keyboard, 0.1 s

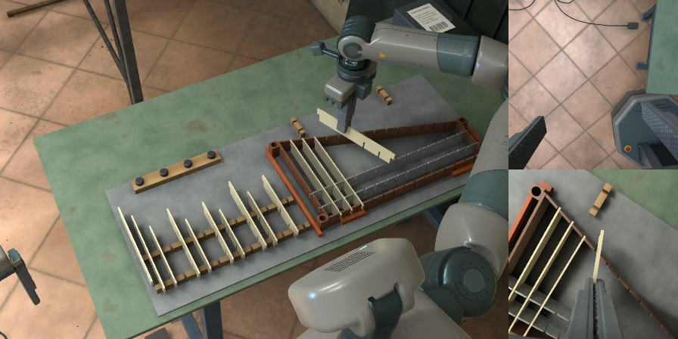R 204 1149 1027, 0 100 0, 65 0 76, 2. L -427 1018 484, 0 100 0, 79 0 62, 128. Base. Camera 1257, 0 79 62, 100 0 0

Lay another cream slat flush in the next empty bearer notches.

R> f2 s7 e4 x2
